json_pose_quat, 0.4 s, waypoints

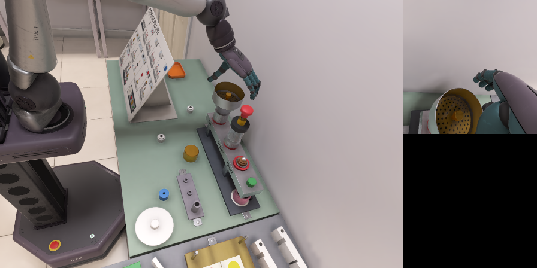R 605 -99 1057, 0 0 -100, 85 -52 0, 96, tips 15 -23 117, 21 116 118, 4 116 120, -12 116 116, -28 115 94. Base. Camera 258 -582 1476, 34 56 -75, 93 -31 19
{"arm": {"position": [0.605, -0.099, 1.057], "rotation": [0.001, 0.872, 0.489, 0.001], "gripper": 0.096, "thumb": [0.015, -0.023, 0.117], "index": [0.021, 0.116, 0.118], "middle": [0.004, 0.116, 0.120], "ring": [-0.012, 0.116, 0.116], "little": [-0.028, 0.115, 0.094]}, "base": [0.000, 0.000, 0.000]}

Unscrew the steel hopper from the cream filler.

{"arm": {"position": [0.605, -0.098, 1.035], "thumb": [0.015, -0.015, 0.122], "index": [0.021, 0.104, 0.125], "middle": [0.004, 0.105, 0.126], "ring": [-0.012, 0.104, 0.121], "little": [-0.028, 0.102, 0.103]}, "base": [0.000, -0.001, 0.000]}
